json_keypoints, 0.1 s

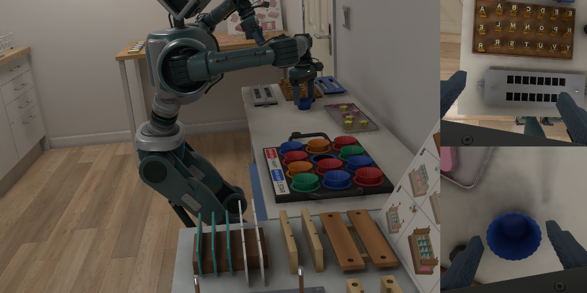R 454 2 897, -1 0 -100, -71 -71 0, 77. L 336 299 1068, 37 -7 -93, -16 -99 1, 110. Base. Camera 174 -1753 1403, -3 94 -35, 100 -1 -10
{"right": {"points": [454.8, 1.1, 1017.1, 488.1, 35.8, 897.0, 419.8, -32.8, 897.2]}, "left": {"points": [291.5, 307.1, 1179.6, 325.8, 235.2, 1068.9, 346.3, 363.5, 1068.1]}, "base": [0.0, 0.0, 0.000]}

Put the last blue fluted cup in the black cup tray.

{"right": {"points": [455.0, 0.9, 1014.5, 478.5, 25.7, 894.4, 429.9, -23.0, 894.5]}, "left": {"points": [291.4, 307.1, 1179.7, 325.7, 235.1, 1068.9, 346.3, 363.5, 1068.2]}, "base": [0.0, -0.2, 0.000]}
